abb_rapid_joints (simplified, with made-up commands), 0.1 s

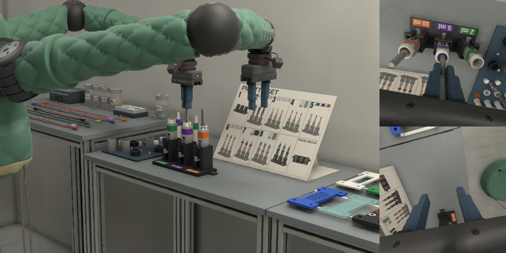R joints 123 66 -122 106 -78 85 -58, 726 -465 274, 0 0 -100, -100 -7 0, 46. L joints 104 17 -104 95 102 -79 76, 756 -103 222, 0 0 -100, 0 100 0, 9. Torso joints 706. Camera -619 -1731 591, 64 74 -20, 76 -65 0
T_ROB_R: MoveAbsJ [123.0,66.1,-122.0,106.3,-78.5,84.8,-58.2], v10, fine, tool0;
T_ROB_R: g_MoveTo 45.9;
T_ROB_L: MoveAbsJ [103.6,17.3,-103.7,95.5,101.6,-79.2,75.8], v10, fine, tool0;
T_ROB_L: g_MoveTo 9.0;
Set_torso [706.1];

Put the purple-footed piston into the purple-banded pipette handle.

T_ROB_L: MoveAbsJ [102.9,17.2,-103.9,95.4,101.0,-78.9,75.8], v80, fine, tool0;
T_ROB_L: g_MoveTo 26.0;
